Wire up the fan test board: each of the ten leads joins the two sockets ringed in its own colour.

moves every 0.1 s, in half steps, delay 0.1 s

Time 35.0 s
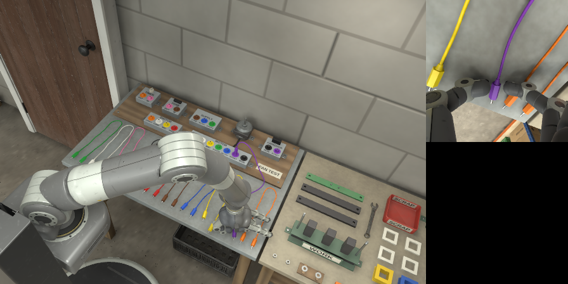C551 R543823407511599501599489506018t500478658i530625657m500520660r470624657e496670374

Rt500505500m500495500
Rt500504500m500495500
Rt500503500m500495500
Rt500500499m500498499
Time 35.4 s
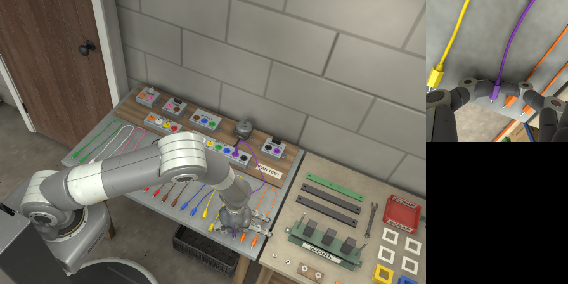C551 R543823407511599501599489506009t500483658i530625657m500515660r470624657e496670374

Rt500501498i500497503m500496497r500497503
Ri500495504r500494505
Rt500503499i500495504m500495498r500493505
Ri500496503r500496503
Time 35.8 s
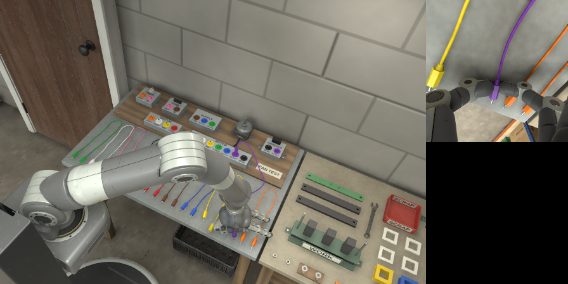C551 R543823407511599501599489506007t500483657i530623659m500513659r470622659e496670374

Rt500504499i500494505m500494498r500495504
Rt500504498i500493506r500495504
Rt500505498i500493505m500493497r500493505
R500498500t500505497i500497502m500492496r500494504
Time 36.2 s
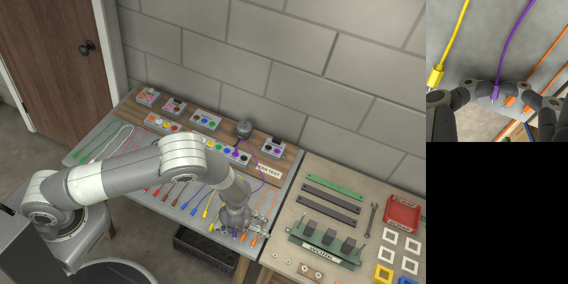C551 R543823407511599501599489506006t500483658i530616664m500513660r470615665e496670374

R500490500t500506497m500491495r500494504
R501480502t500506497i500497502m500490495r500494503
R501472502i500495503r500494503
R504456505502500499500t500507496i500495503m500489494r500495503
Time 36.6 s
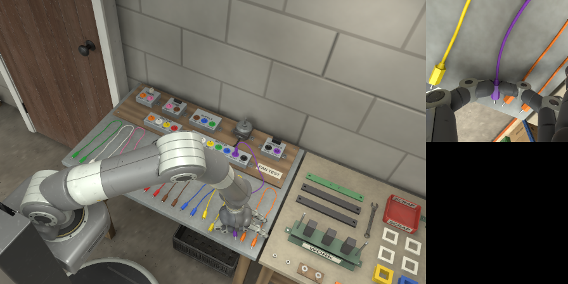C551 R543821407511599501599489506005t500484658i530612667m500512660r470608669e495668374

R508430514510504497500t500508496i500495503m500488493r500496502
R514412527519510495500i500494503m500487493r500496503
R524404547529514492500t500509495i500494504r500495502e468462436
R535412567539516489500i500494503m500486492r500495502e475478434
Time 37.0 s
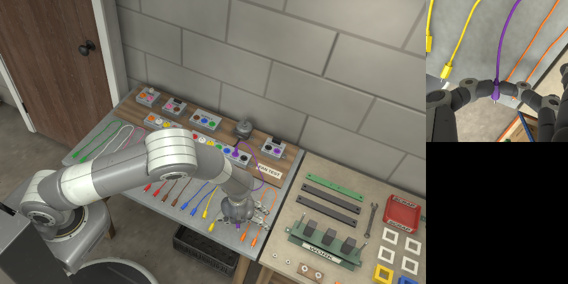C551 R545807411514599508599486501005t500484658i530605671m500512660r470602672e489660368

R544428581544520488500i500494503r500495502e487494446
R549444594548522486500
R552460602552524485500i500496502r500498502
R554474603553524483500
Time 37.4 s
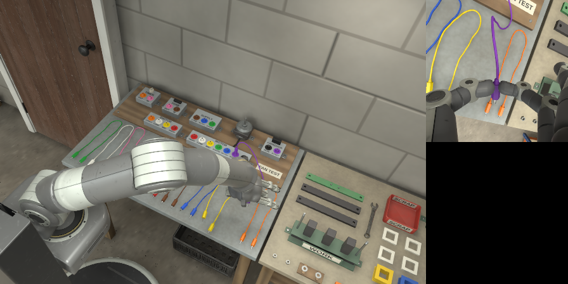C551 R554790428526591534596480482005t500484658i530598675m500512660r470597675e486657358

R552486602551524483500
R550494602551524483500
R552500604551524483500
R553506606551524483500
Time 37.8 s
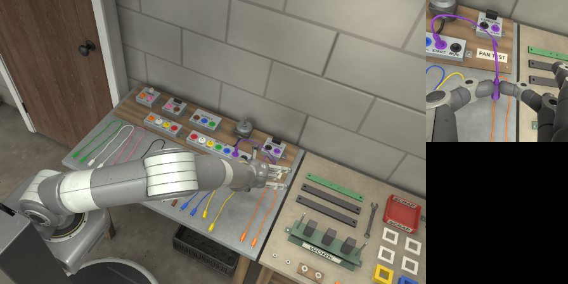C551 R566785451544569558588480457005t500484658i530596676m500512660r470596676e492666359

R554510610551524483500
R554516610548522485500e552626544
R553522608544522486500e542630561
R550534604537520485500e529628581
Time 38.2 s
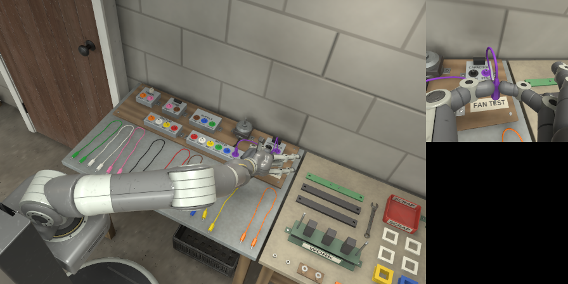C551 R579786475561539569577490438005t500484658i530596676m500512660r470596676e503688366

R546548595530514487500e516626585
R536556577521510492500e506620573
R524556547
R511546524504502499500
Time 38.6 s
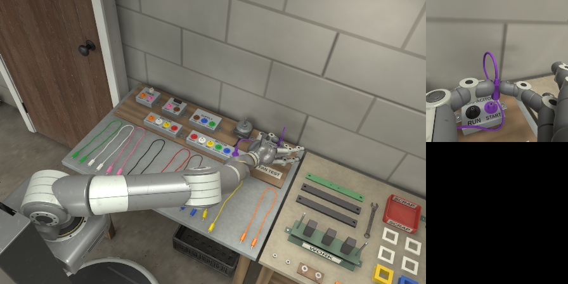C551 R590794495570519568570499428005t500484658i530596676m500512660r470595676e507714383

R502526508
R499510502
hold
hold
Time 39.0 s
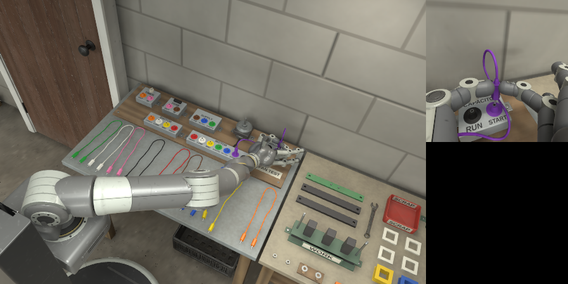C551 R591800498571517568569500428005t500484658i530596676m500512660r470595676e507722387

R501502502
R502504506
R501506504
R500506500
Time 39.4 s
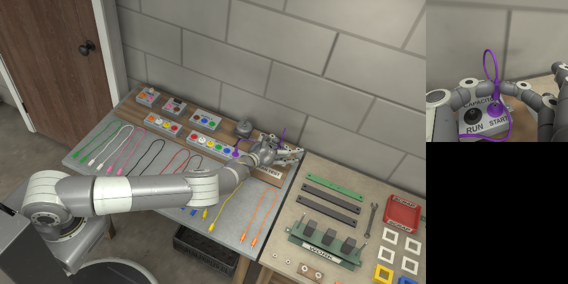C551 R592800499571517568569500428005t500484658i530596676m500512660r470595676e507722387

R500508500
R500508500
R498508501
R498506499
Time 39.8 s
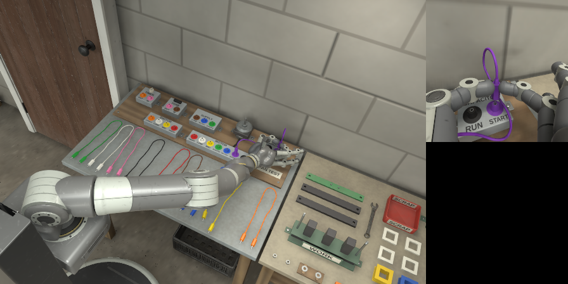C551 R592802499571517568569500428005t500484658i530596676m500512660r470595676e507724388

R492504494
R489504491
R492504492
hold
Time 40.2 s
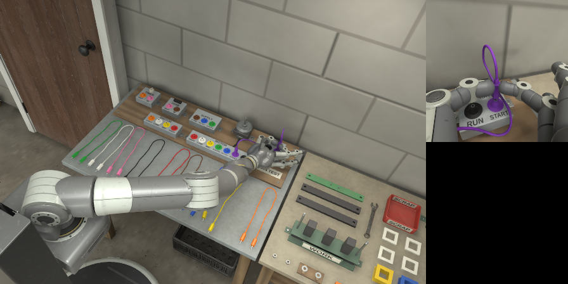C551 R590803498571517568569500428005t500484658i530596676m500513661r470595676e507723387

R498502499i500499500m500485491
hold
Rt500511494i500501499m500482489r500500499
Rt500517490i500503499m500473481r500502499
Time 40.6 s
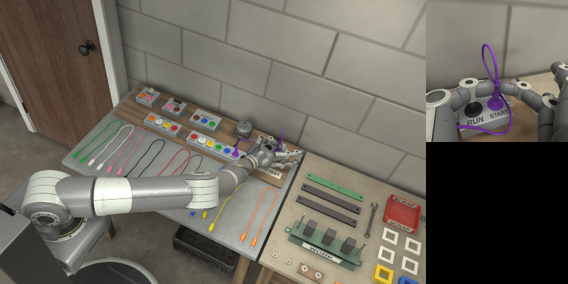C551 R590803498571517568569500428005t500484658i530595676m500512661r470595676e507724386

R497504497t500519488i500501499m500470478r500501499
R497508497t500520487m500469476
R497510497i500498501r500499500
R497512497m500468476r500499501
R497514497
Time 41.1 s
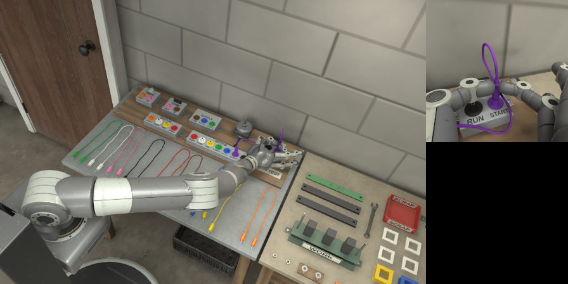C551 R590803497571517568569500428004t500485659i530596676m500512661r470596676e507724386

R497514497
R497518497
R497520497t500521486r500499500
R497522497
